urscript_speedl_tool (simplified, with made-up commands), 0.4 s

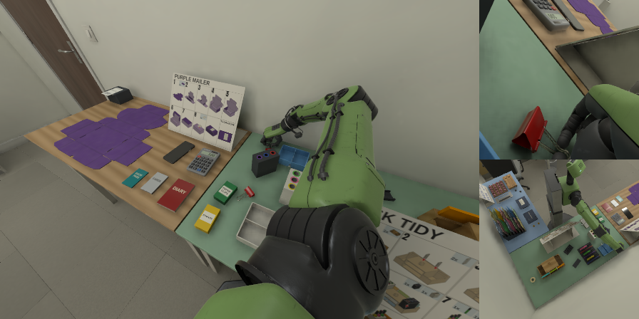R 155 546 627, 3 99 14, -98 0 18, 1, tips 18 34 106, 19 56 107, 6 44 66, -10 41 58. Base. Head -49 46. Camera 546, 0 72 70, 100 0 0

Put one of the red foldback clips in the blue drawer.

speedl(in_tool([-0.012, 0.000, -0.098, 0.00, 0.00, 0.00]), a=5)
rq_move(255)
set_thumb([0.000, 0.004, 0.000])
set_index([0.002, -0.004, 0.002])
set_middle([0.000, 0.003, 0.000])
set_ring([0.000, 0.003, -0.003])
set_base([0.000, 0.000, 0.000])
set_head([0.00, 0.00])
